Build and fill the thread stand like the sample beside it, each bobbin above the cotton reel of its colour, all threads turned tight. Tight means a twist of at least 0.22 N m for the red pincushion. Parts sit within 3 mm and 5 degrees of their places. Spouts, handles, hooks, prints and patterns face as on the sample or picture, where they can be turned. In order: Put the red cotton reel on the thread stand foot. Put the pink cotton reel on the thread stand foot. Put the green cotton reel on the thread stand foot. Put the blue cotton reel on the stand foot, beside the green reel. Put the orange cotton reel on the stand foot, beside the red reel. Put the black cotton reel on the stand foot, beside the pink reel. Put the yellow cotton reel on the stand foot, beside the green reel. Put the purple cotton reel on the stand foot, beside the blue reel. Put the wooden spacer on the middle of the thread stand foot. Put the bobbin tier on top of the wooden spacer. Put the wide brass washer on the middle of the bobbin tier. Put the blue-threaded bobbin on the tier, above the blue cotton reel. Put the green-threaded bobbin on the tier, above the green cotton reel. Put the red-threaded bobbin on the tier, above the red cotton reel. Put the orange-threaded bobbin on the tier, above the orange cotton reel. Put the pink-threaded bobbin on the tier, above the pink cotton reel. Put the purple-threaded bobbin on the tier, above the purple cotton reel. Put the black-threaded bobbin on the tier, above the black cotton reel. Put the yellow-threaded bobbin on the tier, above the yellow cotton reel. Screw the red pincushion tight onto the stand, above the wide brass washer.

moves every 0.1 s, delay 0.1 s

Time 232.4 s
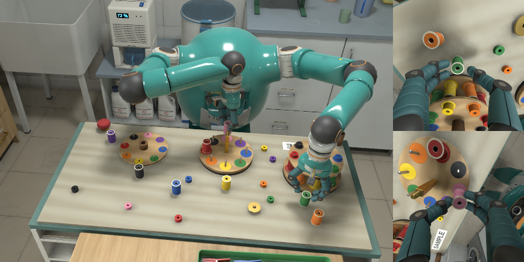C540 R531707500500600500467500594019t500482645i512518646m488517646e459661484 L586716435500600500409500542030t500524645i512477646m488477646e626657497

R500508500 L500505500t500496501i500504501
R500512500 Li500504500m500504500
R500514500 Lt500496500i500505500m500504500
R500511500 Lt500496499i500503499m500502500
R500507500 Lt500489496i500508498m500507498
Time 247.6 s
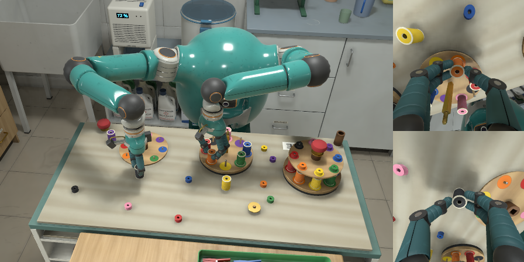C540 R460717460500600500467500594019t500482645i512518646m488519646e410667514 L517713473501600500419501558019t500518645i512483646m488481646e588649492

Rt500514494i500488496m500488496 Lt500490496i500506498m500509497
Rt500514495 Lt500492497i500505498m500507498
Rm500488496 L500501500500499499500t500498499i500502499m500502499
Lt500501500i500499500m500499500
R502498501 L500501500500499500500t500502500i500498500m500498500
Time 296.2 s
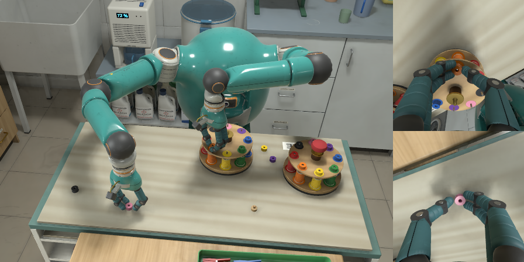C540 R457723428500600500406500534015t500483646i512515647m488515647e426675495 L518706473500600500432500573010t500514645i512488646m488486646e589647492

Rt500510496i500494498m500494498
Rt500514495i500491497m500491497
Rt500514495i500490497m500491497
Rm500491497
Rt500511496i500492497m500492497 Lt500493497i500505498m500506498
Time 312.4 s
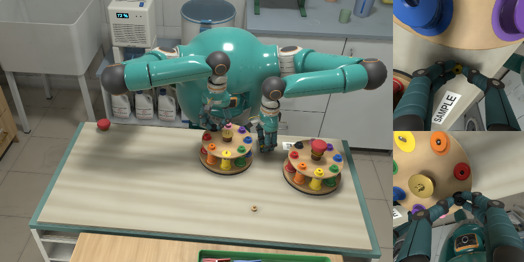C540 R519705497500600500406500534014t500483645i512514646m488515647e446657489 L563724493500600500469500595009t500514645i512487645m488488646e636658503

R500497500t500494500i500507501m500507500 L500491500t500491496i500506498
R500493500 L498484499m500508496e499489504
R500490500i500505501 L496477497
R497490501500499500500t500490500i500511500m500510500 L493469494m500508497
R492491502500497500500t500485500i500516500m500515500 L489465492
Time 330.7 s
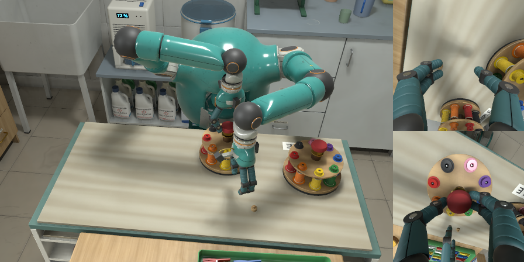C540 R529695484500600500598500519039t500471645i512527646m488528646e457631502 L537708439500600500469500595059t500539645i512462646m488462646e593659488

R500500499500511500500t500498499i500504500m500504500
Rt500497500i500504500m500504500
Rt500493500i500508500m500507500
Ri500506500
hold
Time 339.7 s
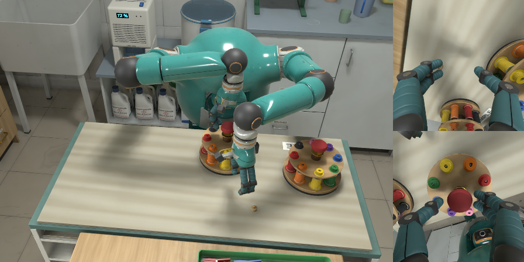C540 R530695484500600500403501523057t500462645i512536646m488536646e457652488 L537709439500600500469500595059t500539645i512462646m488462646e593659488

R500500500500447501500
R500500500500446501500e503505497
R500500501501447500500e499500500
R499500501501447500500e500500500
R499500501500446500500e500498501
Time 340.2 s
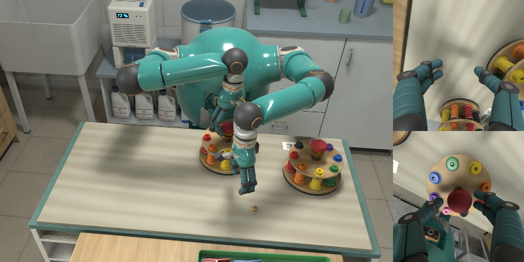C540 R530695484500600500428500430057t500462645i512536646m488536646e457655487 L537708439500600500469500595059t500539645i512462646m488462646e593659488

R500500500500446500500
R499500500500446500500e498501500
R499500500500447500500e500498501
R499499500500447500500e499496502
R500500500501447500500t500506500i500494500m500494500e500500500
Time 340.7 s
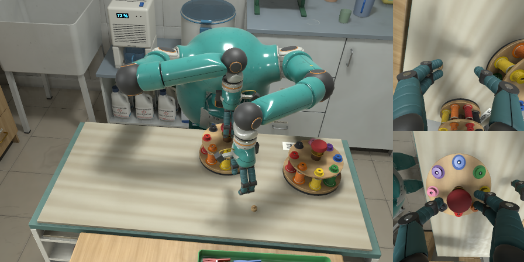C540 R530695485500600500521500402057t500462645i512536646m488536646e457655487 L537709439500600500469500595059t500539645i512462646m488462646e593659488

R500500499501447500500t500512500i500488500m500488500
R499500499500453500500t500512500i500488500m500488500
R499500500500473500500t500501500i500499500m500499500e501505498
R500500500t500508498i500496499m500495499
Rt500517494i500488496m500488496
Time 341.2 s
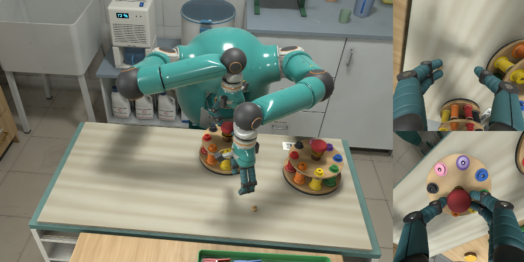C540 R529695484500600500582500442043t500469646i512529647m488529647e458657486 L537709439500600500469500595059t500539645i512462646m488462646e593659488

Rt500524491i500482494m500482494
R500500500500506500500i500483495m500483495e499493503
R500499500499526500500t500524492i500481495m500481495e496480509
R500499500499545500500
R501499500500553500500e498484508
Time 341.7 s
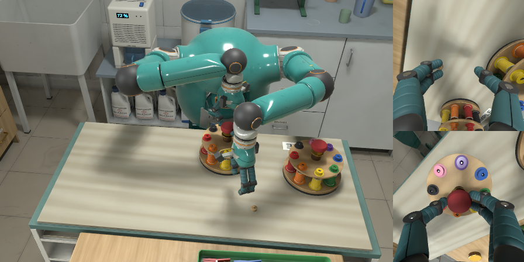C540 R529695485500600500564500423038t500472645i512527646m488528646e456652488 L537708439500600500469500595059t500539645i512462646m488462646e593659488

R501499500500554500500
R500499500500553500500
R500499500500554500500e499486508
R500499500500554500500
R500499500499554500500
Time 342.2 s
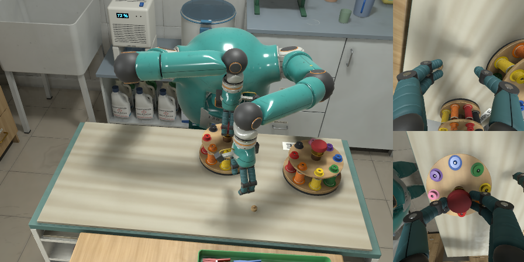C540 R530695484500600500468500405038t500472645i512527646m488528646e456645492 L537709439500600500469500595059t500539645i512462646m488462646e593659488

R500499500499553500500
R500499500500553500500
R500499500500553500500
R500499500500553500500
R500499500499554500500e501486509
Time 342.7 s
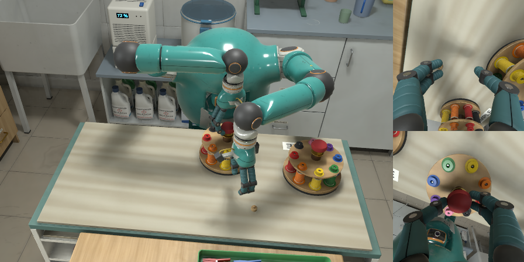C540 R530695484500600500403500476038t500472645i512527646m488528646e456640495 L537709439500600500469500595059t500539645i512462646m488462646e593659488

R500499500499554500500
R500499500500553500500e501494504
R500499500500553500500e500500500
R500499500499553500500e500500500
R500499501499553500500e500499501
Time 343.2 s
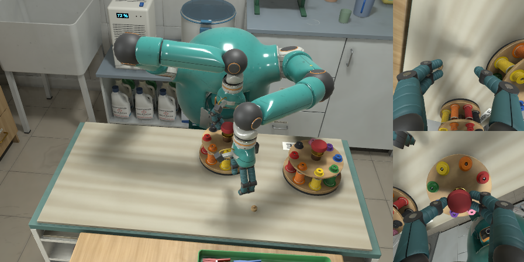C540 R530696484500600500428500569038t500472645i512528646m488528646e456636497 L537709439500600500469500595059t500539645i512462646m488462646e593659488

R500499500500554500500e500502499
R501499500500554500500
R501499500499553500500e500500500
R501499500499553500500
R500499500500554499500e499501499
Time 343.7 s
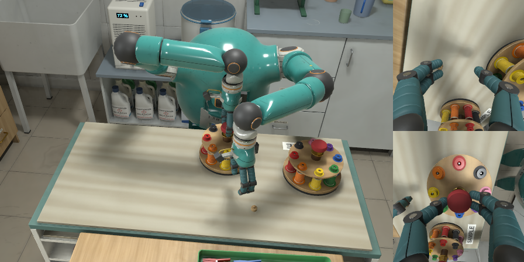C540 R529696484500600500520500598038t500472645i512527646m488528646e456636498 L537709439500600500469500595059t500539645i512462646m488462646e593659488

R501499500499554500500
R501499500499553500500e500501499
R501499500499554500500t500516495i500488497m500487497
R500500500500554499500t500504499i500497499m500497499
R500500500500547500500t500499500i500501500m500501500
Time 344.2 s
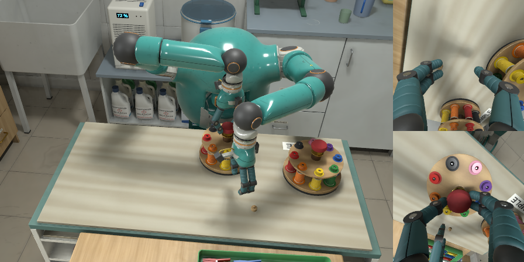C540 R529696484500600500594500535039t500472645i512527646m488528646e456634499 L537709439500600500469500595059t500539645i512462646m488462646e593659488

R500499500500526500500t500498500i500503500m500503500
R500500499500508500500t500497500i500503500m500503500
Rt500496500i500505500m500505500
R500500500t500494500i500506500m500506500
hold
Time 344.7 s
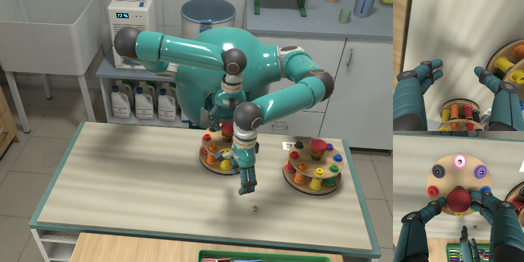C540 R529695484500600500600500502048t500467645i512532646m488533646e457633500 L537709439500600500469500595059t500539645i512462646m488462646e593659488

hold
R500500500500478500500
R500500500500455500500
R500500499500448500500
R501500499500447500500e499511492
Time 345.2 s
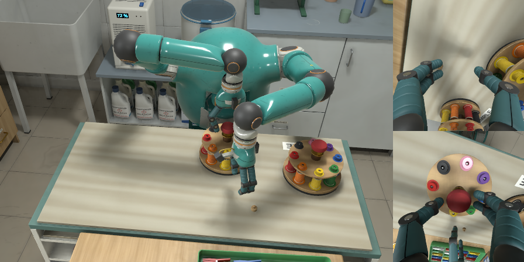C540 R529695484500600500590500543056t500463645i512536646m488536646e456637497 L537709439500600500469500595059t500539645i512462646m488462646e593659488

R501500499500446500500
R501500500500447500500
R500501500500447500500
R500500500500447501500
R501500500500446500500e502511493
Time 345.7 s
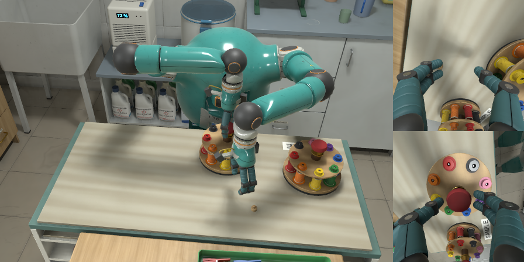C540 R529695484500600500512500599056t500463645i512536646m488536646e456644492 L537709439500600500469500595059t500539645i512462646m488462646e593659488

R502500500500446500500
R501500500500447500500
R501500500501447500500
R500500500500447500500
R500500501500446500500e502510495
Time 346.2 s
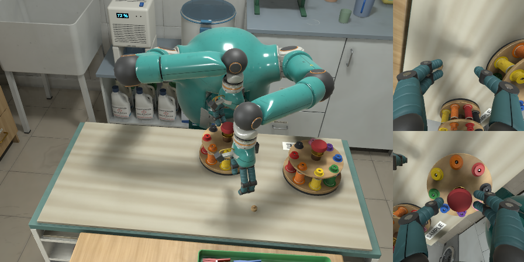C540 R530695484500600500422500563056t500463645i512536646m488536646e457652488 L537709439500600500469500595059t500539645i512462646m488462646e593659488

R500500501500447500500
R500500501500447500500
R500500501500446500500e502504498
R500500501500446500500e500500500
R500500501500447500500e501502499
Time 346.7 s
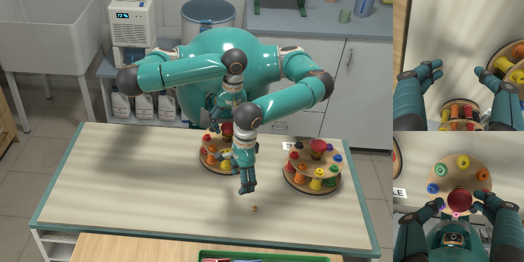C540 R530695484500600500406500467056t500463645i512536646m488536646e457655487 L537709439500600500469500595059t500539645i512462646m488462646e593659488

R499501500500447500500e500500500
R499500500500447500500e499498501
R499499500500446500500e499496502
R499500500500446500500
R499500500500446500500e500500500
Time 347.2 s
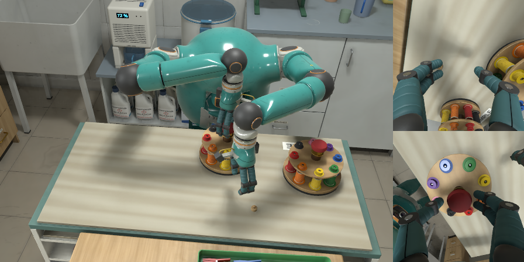C540 R530695484500600500477500403056t500463645i512536646m488536646e457656486 L537709439500600500469500595059t500539645i512462646m488462646e593659488

R500501500500447500500e500500500
R500500500500447500500t500504500i500496500m500496500e500500500
R499500500500447501500t500512500i500488500m500488500e500498501
R499499499500451501500e498496502
R500500500500469500500t500504500i500497500m500497500
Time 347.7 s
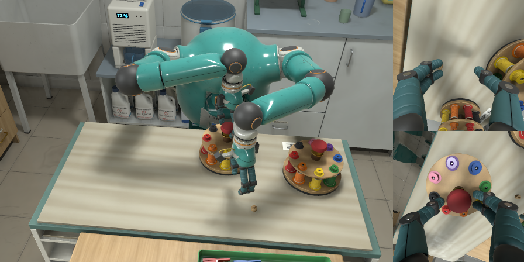C540 R529695484500600500570500428043t500469645i512530646m488530646e457655487 L537709439500600500469500595059t500539645i512462646m488462646e593659488

R500500500500489500500t500506498i500497499m500497499
Rt500516495i500490497m500490497
Rt500524491i500482495m500482495
R500500500500503500500
R501499500500520500500t500525492i500480495m500481495
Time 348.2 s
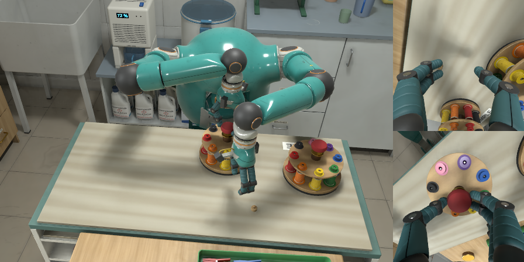C540 R529696484499600500581500442039t500472645i512528646m488528646e457655487 L537709439500600500469500595059t500539645i512462646m488462646e593659488

R501499500500539500500e498489505
R501499500500548499500i500481495
R501499500500549500500t500525491
R501499500500549500500e499488506
R501500500500548500500
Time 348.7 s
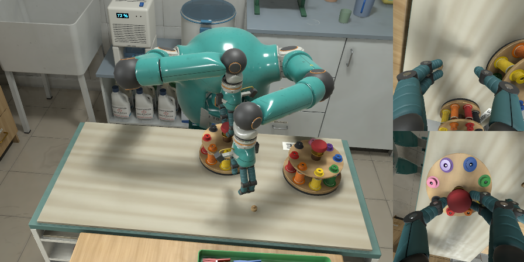C540 R529696484500600500519501402038t500472645i512527646m488528646e456649489 L537709439500600500469500595059t500539645i512462646m488462646e593659488

R501499500499548500500
R501499500500549500500e500486508
R501500500500549500500
R500499500500549500500
R500499500500549500500e500487508
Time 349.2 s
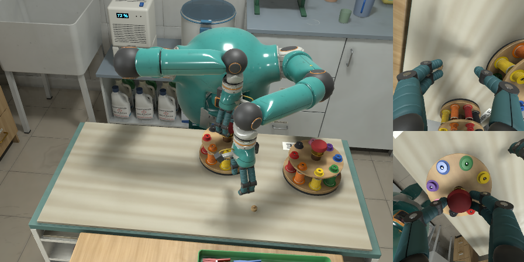C540 R530696484500600500434500425038t500472645i512528646m488528646e456643493 L537709439500600500469500595059t500539645i512462646m488462646e593659488

R500500499499549500500
R500500500499548500500
R500499500500549500500e502488508
R500500499500549500500e501492505
R500500500500547500500
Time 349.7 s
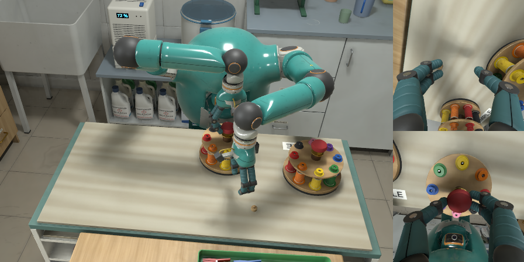C540 R530696484500600500400500508038t500472645i512528646m488528646e457637497 L537709439500600500469500595059t500539645i512462646m488462646e593659488

R500499500500539500500e500497502
R500499500500530500500e500502499
R500499500499526500500e499505497
R500499500499526500500
R500500500500526500500
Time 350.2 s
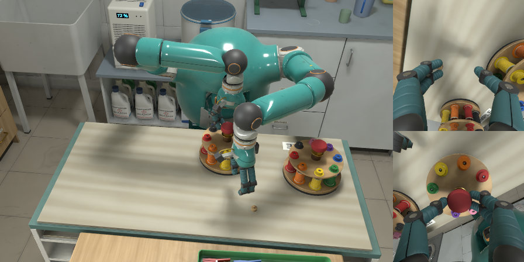C540 R530696484500600500425500567038t500472645i512528646m488528646e456637497 L537709439500600500469500595059t500539645i512462646m488462646e593659488

R500500500500525500500e500498501
R500499500500525500500e499502499
R500499500500525500500
R500499500499526500500
R500500500499526500500e500499501
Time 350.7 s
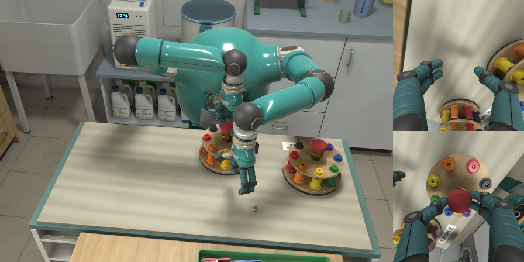C540 R530696484500600500465500594038t500472645i512528646m488528646e457636498 L537709439500600500469500595059t500539645i512462646m488462646e593659488

R500500500500525500500e499503498
R500499500500525500500
R500499500500526500500
R500500500499526500500e499500500
R500499500499526500500e499504497
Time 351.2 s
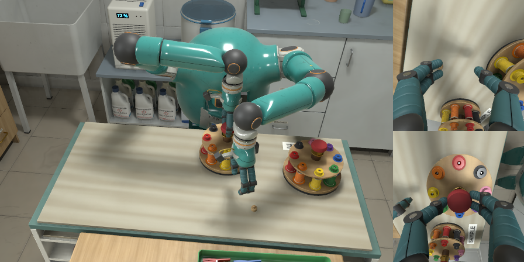C540 R529696484500600500512500599038t500472645i512528646m488528646e456636497 L537708439500600500469500595059t500539645i512462646m488462646e593659488

R500499500500526500500
R500500500500526500500
R500500500499525500500
R500499500499518500500e499502499
R500499500500512500500
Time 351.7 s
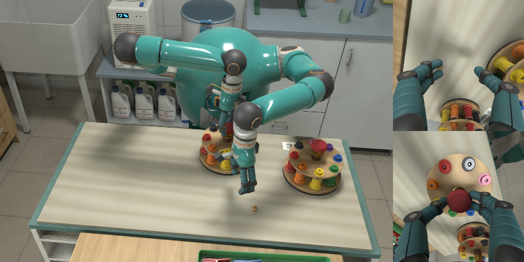C540 R529696484500600500555500583038t500472645i512527646m488528646e456636498 L537709439500600500469500595059t500539645i512462646m488462646e593659488

R500500500500510500500
R501499500500509500500
R500500500500497500500
hold
hold
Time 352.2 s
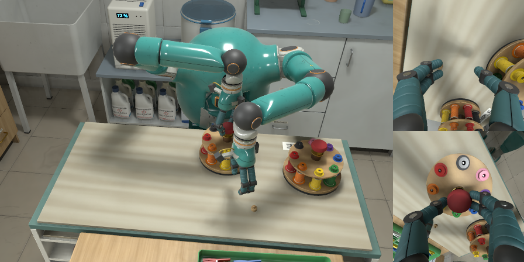C540 R529696484500600500561500580038t500472645i512528646m488528646e456637497 L537709439500600500469500595059t500539645i512462646m488462646e593659488

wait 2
Rt500514496i500489497m500489497
R500501500t500501500i500499500m500499500
Rt500499500i500501500m500501500
Rt500498500i500502500m500502500
R500499500t500497500i500503500m500503500
R500496500t500493500i500507500m500507500
R500485500m500507500
R500476500t500496500i500504500m500503500
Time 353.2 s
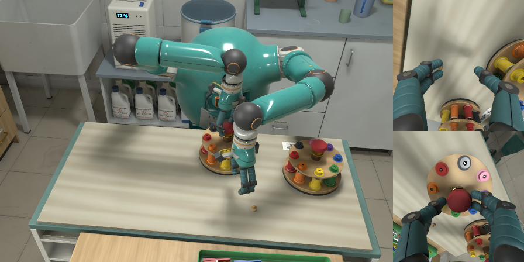C540 R529695484500600500561500580050t500466645i512533647m488533646e456636498 L537709439500600500469500595059t500539645i512462646m488462646e593659488

R497479500t500491500i500509500m500509500
R492487499t500487500i500513500m500512500
R480491498t500489500i500511500
R469492498
R458494497
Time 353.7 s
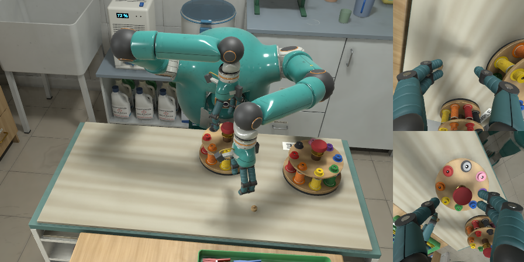C540 R523686483500600500560500580077t500452645i512546647m488546646e449635501 L537709439500600500469500595059t500539645i512462646m488462646e593659488

R452497497
R453499497e463508517
R460500497500500501500e470507516
R472500498e480506511
R483501498
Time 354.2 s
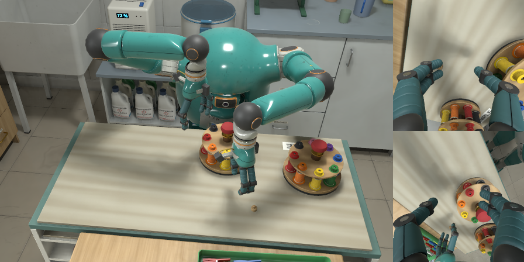C540 R500684481500600500560500580079t500451645i512548647m488547646e431640509 L537709439500600500469500595059t500539645i512462646m488462646e593659488

R492500499
hold
hold
R501500500
hold
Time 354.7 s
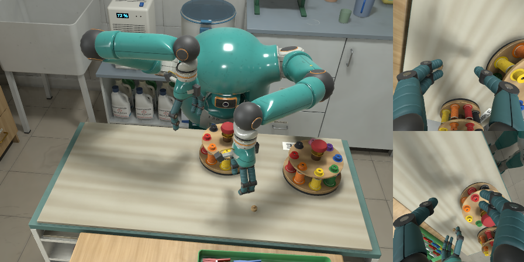C540 R497684481500600500560500580079t500451645i512548647m488547646e429640509 L537709439500600500469500595059t500539645i512462646m488462646e593659488

hold
hold
hold
hold
hold
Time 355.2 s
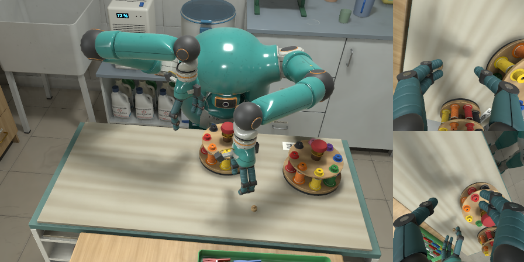C540 R497685481500600500560500580079t500451645i512548647m488547646e430640509 L537709439500600500469500595059t500539645i512462646m488462646e593659488

hold
hold
hold
hold
hold
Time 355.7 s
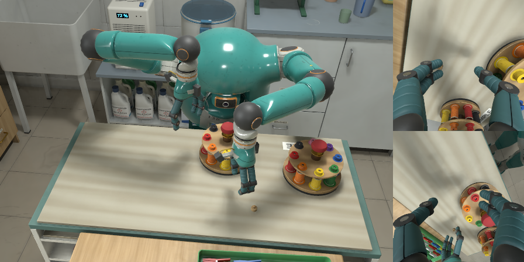C540 R497685481500600500560500580079t500451645i512548647m488547646e430640509 L537709439500600500469500595059t500539645i512462646m488462646e593659488

done
